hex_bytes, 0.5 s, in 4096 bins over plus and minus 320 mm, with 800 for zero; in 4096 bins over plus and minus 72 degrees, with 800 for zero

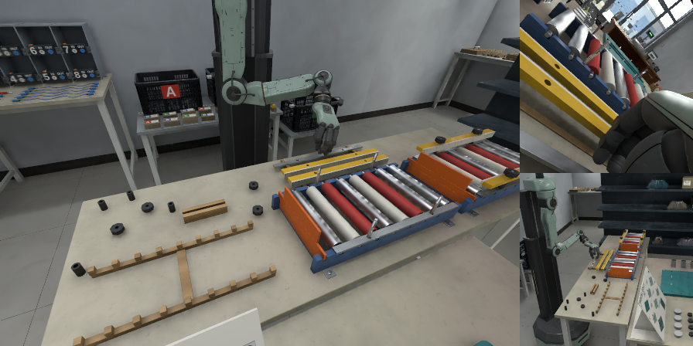R 240 442 767, -19 95 -23, 16 -21 -97, 25, tips 19 34 148, 31 78 150, 9 78 149, -13 48 79. Base. Camera 487, 1 59 81, 100 -2 0

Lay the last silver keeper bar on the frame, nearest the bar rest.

80883C7EE87F96F6A0C69800800800800800800800800800800800800800800800
